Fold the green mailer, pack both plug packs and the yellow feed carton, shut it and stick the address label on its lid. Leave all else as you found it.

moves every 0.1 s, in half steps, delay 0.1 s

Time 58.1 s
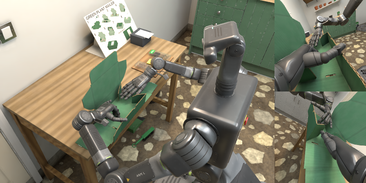C543 R496734485479597484423474442029t554604574i527644597m505653602r483644599l460622585e596714505 L469727441544587521467537413014t608470572i521443626m504439625r488434621l461380589e479716351

Rt502499500
Rt502499500i500501498r499501498
R498502502t501500500
hold
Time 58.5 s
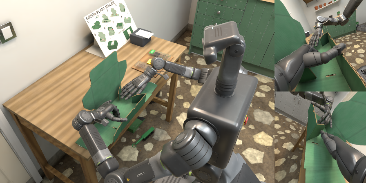C543 R496734485479597484423474442029t556604574i526642599m505653602r483644598l460622585e596714505 L469727441544587521467537413014t608470572i521443626m504439625r488434621l461380589e479716351

R498502502r499500500
Rt502499500
Rt501500500
hold
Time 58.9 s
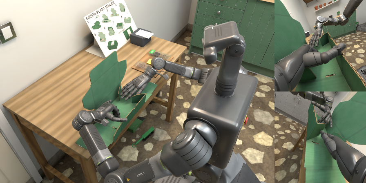C543 R496734486479597484423474442028t556604574i526641600m505653602r483645597l460622585e597714505 L469727441544587521467537413014t608470572i521443626m504439625r488434621l461380589e479716351

R498496500
R502470502500498498500t501500500r498500501
R505440503500496500500t499500500
R507420505500494500500t500499500r499501499
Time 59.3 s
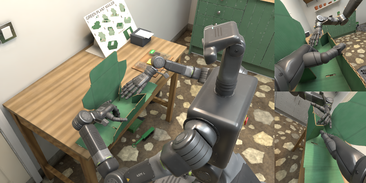C543 R497731486480597484423474441028t557604574i526641600m505653602r482644598l460622585e596714505 L469727441544587521467537413014t608470572i521443626m504439625r488434621l461380589e479716351

R512424508t499500500r499500499
R532446533500494500500
R555474560498494500500r501500499
R572492579496494501500
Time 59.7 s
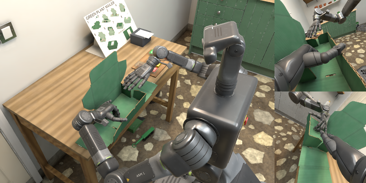C543 R502718490480597484426474438029t555604574i526641600m505653602r481644598l460622585e596708510 L469727441544587521467537413014t608470572i521443626m504439625r488434621l461380589e479716351

R577496582496494503500
R577496580498492502500
R579500572498494502500r500500501
R585514532498498500500
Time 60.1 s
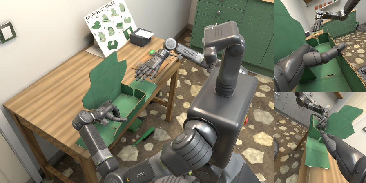C543 R517717506479596481429471435028t555604574i526641600m505653602r482645597l460622585e610703513 L469727441544587521467537413014t608470572i521443626m504439625r488434621l461380589e479716351

R591530488498504500500
R594538459498506500500e616494454
R593540453498508502500e611502438
R585548453496508501500
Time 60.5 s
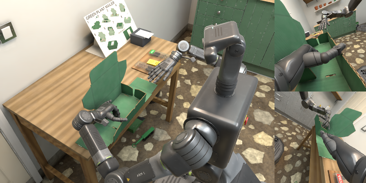C543 R536722504476595480428469437028t555604574i526641600m505653602r482645598l460622585e629700508 L470727441544587521467537413014t608470572i521443626m504439625r488434621l461380589e479716351

R573560455496508501500
R549578457496508501500
R528594461498510500500
R507604468498512500500
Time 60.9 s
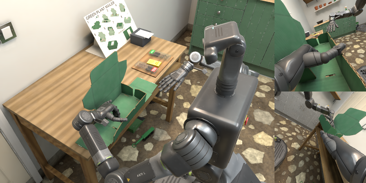C543 R549735496473594479425466443028t555604574i526641600m505653602r482644598l460622585e646705492 L470727441544587521467537413014t608470572i521443626m504439625r488434621l461380589e479716351

R496602476500514500500
R491568485
R495530493
hold
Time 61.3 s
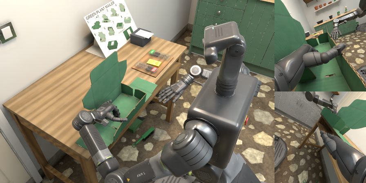C543 R549752491471594481422466448028t555604574i526641600m505653602r482644598l460622585e648712482 L470727441544587521467537413014t608470572i521443626m504439625r488434621l461380589e479716351

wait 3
R496498501
hold
R494498501
R496498501
hold
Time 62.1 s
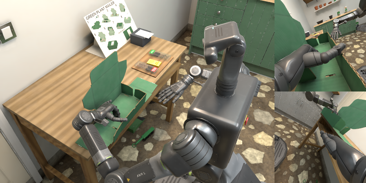C543 R549752491471594481422466448028t555604574i526641600m505653602r482644598l460622585e648712482 L470727441544587521467537413014t608470572i521443626m504439625r488434621l461380589e479716351

hold
R469500509500504498500
R442500516500508498500
R430494520500510500500
R440482516498512502500
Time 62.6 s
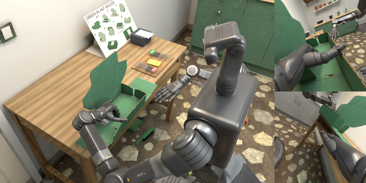C543 R543752493472594482420466451028t555604574i526641600m505653602r482644598l460622585e644714484 L470727441544587521467537413014t608470572i521443626m504439625r488434621l461380589e479716351

R459458511497510505500
R475438506497508507500
R475430506499498504500
R465432506500488502500r500501499
